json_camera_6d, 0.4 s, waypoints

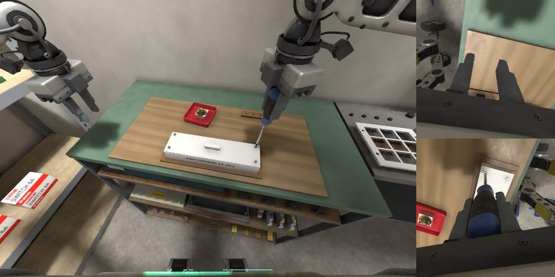R 153 -70 367, 0 63 77, 29 74 -61, 29. L -336 -73 425, 0 64 77, 20 -75 63, 32. Base. Head 0 50. Camera 449, 0 -64 -77
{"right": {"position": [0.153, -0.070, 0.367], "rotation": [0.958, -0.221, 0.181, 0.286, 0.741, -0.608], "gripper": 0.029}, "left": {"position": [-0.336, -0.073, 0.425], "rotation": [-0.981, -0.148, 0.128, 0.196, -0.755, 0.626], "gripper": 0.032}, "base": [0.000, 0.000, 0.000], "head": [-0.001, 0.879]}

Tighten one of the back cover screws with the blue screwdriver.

{"right": {"position": [0.153, -0.070, 0.367], "rotation": [0.366, -0.718, 0.592, 0.931, 0.284, -0.230], "gripper": 0.000}, "left": {"position": [-0.336, -0.073, 0.424], "rotation": [-0.981, -0.148, 0.128, 0.196, -0.755, 0.626], "gripper": 0.032}, "base": [0.000, 0.000, 0.000], "head": [0.000, 0.878]}
